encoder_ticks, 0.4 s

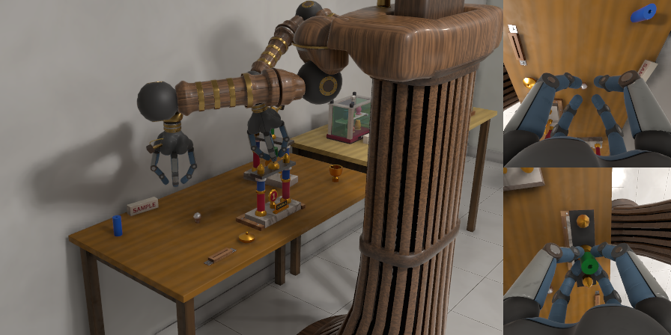R joints 13 105 -114 118 104 -74 -35, 447 1 964, -15 -23 -96, -68 73 -7, 24, tips 0 -21 179, 23 0 179, -1 22 179, -22 -1 178. L joints 61 88 -105 111 82 -76 -78, 622 325 919, 0 0 -100, 64 77 0, 39, tips 0 31 178, 27 0 178, 0 -27 178, -27 0 178. Torso joints 353. Base. Camera -878 1619 1713, 62 -70 -36, -75 -66 -1
2197,3238,754,3391,3228,1202,1645,24,0,-21,179,23,0,179,-1,22,179,-22,-1,178,2737,3052,851,3311,2985,1182,1156,39,0,31,178,27,0,178,0,-27,178,-27,0,178,353,0,0,2048

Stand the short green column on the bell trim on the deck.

2197,3237,753,3392,3226,1202,1646,23,0,-22,179,24,0,179,-2,22,179,-22,-1,178,2737,3052,851,3310,2985,1182,1155,40,0,30,179,30,0,179,0,-30,179,-30,0,179,353,0,0,2048
